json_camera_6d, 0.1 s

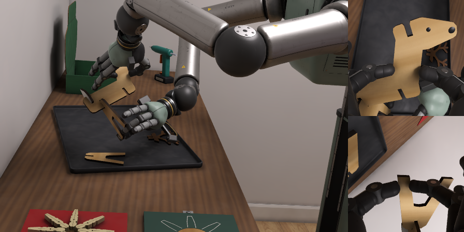R -137 46 1328, -71 42 -57, 42 -40 -81, 10, tips 0 -17 129, 23 78 145, 0 11 132, -23 78 145. L -140 -109 1384, -19 50 84, 95 -13 29, 29, tips 0 25 130, 23 -79 145, 0 -22 131, -23 -79 145. Base. Camera 554, 8 -95 -30
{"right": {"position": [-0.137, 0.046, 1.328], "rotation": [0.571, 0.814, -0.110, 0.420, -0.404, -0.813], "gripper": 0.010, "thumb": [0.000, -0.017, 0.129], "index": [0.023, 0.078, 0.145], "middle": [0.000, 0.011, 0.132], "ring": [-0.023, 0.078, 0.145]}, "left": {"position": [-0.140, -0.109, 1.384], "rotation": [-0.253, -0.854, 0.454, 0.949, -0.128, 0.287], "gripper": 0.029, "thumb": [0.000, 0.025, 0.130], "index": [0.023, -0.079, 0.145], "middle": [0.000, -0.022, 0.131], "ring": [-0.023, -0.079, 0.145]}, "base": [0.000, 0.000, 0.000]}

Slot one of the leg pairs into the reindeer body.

{"right": {"position": [-0.143, 0.039, 1.331], "rotation": [0.571, 0.814, -0.110, 0.420, -0.404, -0.813], "gripper": 0.000, "thumb": [0.000, -0.006, 0.123], "index": [0.023, 0.077, 0.145], "middle": [0.000, -0.007, 0.121], "ring": [-0.023, 0.078, 0.145]}, "left": {"position": [-0.140, -0.109, 1.384], "rotation": [-0.252, -0.854, 0.455, 0.949, -0.128, 0.287], "gripper": 0.015, "thumb": [0.000, 0.014, 0.124], "index": [0.023, -0.078, 0.145], "middle": [0.000, -0.004, 0.121], "ring": [-0.023, -0.079, 0.145]}, "base": [0.000, 0.000, 0.001]}
